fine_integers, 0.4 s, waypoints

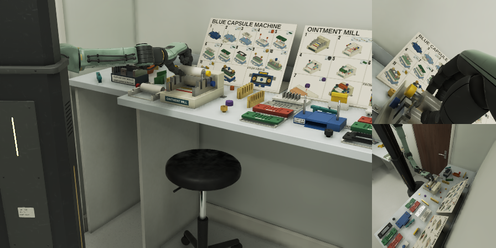R 465 -413 125, 52 -42 -74, 64 -39 67, 28, tips 20 33 148, 31 79 150, 8 79 149, -14 51 68. Base. Camera -1262 -509 533, 94 5 -35, 5 -100 -1
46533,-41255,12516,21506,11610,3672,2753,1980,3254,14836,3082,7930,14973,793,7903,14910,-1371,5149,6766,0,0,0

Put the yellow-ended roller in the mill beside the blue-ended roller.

46522,-41228,11293,21469,11531,3514,1254,2162,5788,14020,2855,6595,14578,738,6782,14455,-1366,5064,6812,0,0,0
